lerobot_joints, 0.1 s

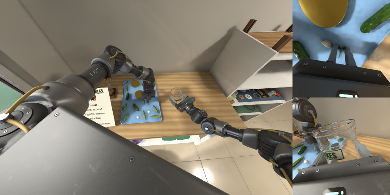R joints 61 21 -116 79 33 -2 -121, 607 29 140, 53 84 -14, 84 -50 19, 83. L joints 82 19 -126 75 -50 1 7, 555 226 16, 1 0 -100, 62 -78 1, 24. Torso joints 884. Base. Head 26 53. Camera 117 32 721, 54 26 -80, 43 -90 0
{"right_j1.pos": 61.4, "right_j2.pos": 21.1, "right_j3.pos": -116.4, "right_j4.pos": 79.3, "right_j5.pos": 33.4, "right_j6.pos": -2.5, "right_j7.pos": -120.7, "right_grip.pos": 76, "left_j1.pos": 81.8, "left_j2.pos": 19.4, "left_j3.pos": -126.0, "left_j4.pos": 75.2, "left_j5.pos": -50.3, "left_j6.pos": 1.4, "left_j7.pos": 7.2, "left_grip.pos": 22, "t1.pos": 883.7, "forward.pos": 0.0, "left.pos": 0.0, "turn_left.pos": 0.0, "pan.pos": 25.7, "tilt.pos": 53.5}

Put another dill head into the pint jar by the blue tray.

{"right_j1.pos": 61.4, "right_j2.pos": 21.1, "right_j3.pos": -116.4, "right_j4.pos": 79.4, "right_j5.pos": 33.4, "right_j6.pos": -2.5, "right_j7.pos": -120.8, "right_grip.pos": 64, "left_j1.pos": 81.8, "left_j2.pos": 19.5, "left_j3.pos": -126.0, "left_j4.pos": 75.4, "left_j5.pos": -50.3, "left_j6.pos": 1.3, "left_j7.pos": 7.3, "left_grip.pos": 17, "t1.pos": 883.8, "forward.pos": 0.0, "left.pos": 0.0, "turn_left.pos": 0.0, "pan.pos": 25.7, "tilt.pos": 53.4}
